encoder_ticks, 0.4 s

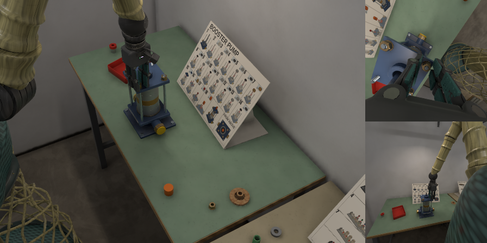R joints 167 22 -30 139 -32 -22 -57, 406 -465 242, -1 0 -100, -79 61 1, 27. Torso joints 705. Base. Camera -584 -813 1112, 69 14 -71, 20 -98 0
3948,2293,1702,3634,1680,1800,1397,27,705,0,0,2048

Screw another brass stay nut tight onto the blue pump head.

3968,2323,1708,3634,1604,1780,1294,27,705,0,0,2048
